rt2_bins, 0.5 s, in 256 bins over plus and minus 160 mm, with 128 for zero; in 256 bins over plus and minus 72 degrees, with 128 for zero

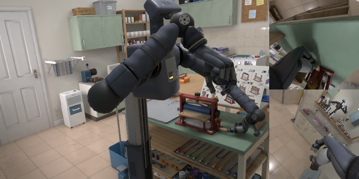R 416 -345 510, -1 0 -100, 100 -1 -1, 15, tips 15 32 124, 24 62 125, 6 62 125, -10 40 66, -22 39 59. L 347 373 31, -94 0 -34, -26 -66 71, 0, tips 13 -40 125, 17 -49 125, 6 -44 66, -10 -42 59, -21 -41 53. Base. Camera 546 -1004 701, -53 81 -26, 85 52 -8

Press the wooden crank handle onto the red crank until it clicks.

0 128 128 128 128 128 128 213 128 128 128 128 128 128 128 128 128 128 128 128 128 128 128 144 123 128 128 128 128 243 127 147 133 125 107 132 128 129 134 128 130 133 128 129 132 128 128 128
